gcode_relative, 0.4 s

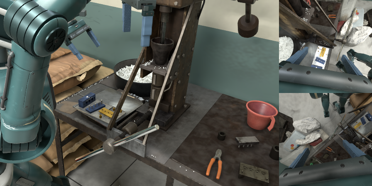R 358 -213 596, 0 0 -100, 0 100 0, 110. L 347 236 389, 48 -39 -79, -79 -58 -19, 110. Base. Camera 87 -818 800, 38 78 -49, 91 -41 6

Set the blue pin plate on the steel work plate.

T2 G91 G1 X8.3 Y7.6 Z-59.2 A-4.1 B11.0 C26.7 S110.0
